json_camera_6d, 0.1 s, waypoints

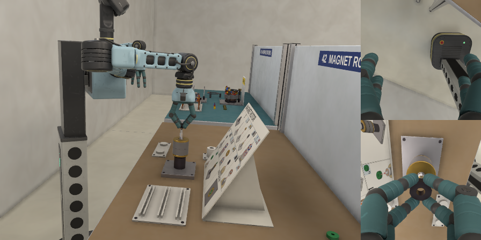R 6 13 1146, -5 97 24, -100 -6 2, 5, tips 19 -11 130, 19 11 130, -19 10 130, -19 -10 130. L -250 -215 1874, -5 97 23, 41 23 -88, 112, tips 19 66 131, 19 -66 131, -19 -66 131, -19 66 131. Base. Camera 1314, 5 -97 -23
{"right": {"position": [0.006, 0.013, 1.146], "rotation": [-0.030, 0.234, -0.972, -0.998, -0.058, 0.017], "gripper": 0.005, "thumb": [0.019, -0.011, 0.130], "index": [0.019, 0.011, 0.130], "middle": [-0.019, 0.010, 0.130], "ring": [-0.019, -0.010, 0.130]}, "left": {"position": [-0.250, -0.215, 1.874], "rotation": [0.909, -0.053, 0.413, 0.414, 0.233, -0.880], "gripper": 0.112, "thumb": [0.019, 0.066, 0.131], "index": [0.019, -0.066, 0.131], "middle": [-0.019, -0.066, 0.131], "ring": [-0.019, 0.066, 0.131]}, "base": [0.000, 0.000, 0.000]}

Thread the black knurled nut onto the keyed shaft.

{"right": {"position": [0.005, 0.016, 1.147], "rotation": [-0.043, 0.229, -0.973, -0.998, -0.060, 0.030], "gripper": 0.000, "thumb": [0.018, -0.005, 0.128], "index": [0.019, -0.001, 0.125], "middle": [-0.019, -0.001, 0.125], "ring": [-0.019, 0.001, 0.125]}, "left": {"position": [-0.250, -0.215, 1.874], "rotation": [0.909, -0.054, 0.413, 0.414, 0.233, -0.880], "gripper": 0.112, "thumb": [0.019, 0.066, 0.131], "index": [0.019, -0.066, 0.131], "middle": [-0.019, -0.066, 0.131], "ring": [-0.019, 0.066, 0.131]}, "base": [0.001, 0.000, 0.000]}
